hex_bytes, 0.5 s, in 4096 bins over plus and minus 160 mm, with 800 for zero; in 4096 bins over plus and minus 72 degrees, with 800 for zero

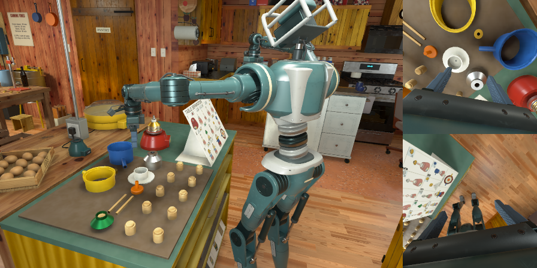R 289 191 1390, 0 100 0, 83 0 56, 110. L -271 405 954, -1 100 0, -23 0 97, 81. Base. Camera 566, 1 36 93, 100 -3 0

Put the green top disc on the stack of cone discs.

8008008008008008000009BD2AB9328047FB6D8434800800800
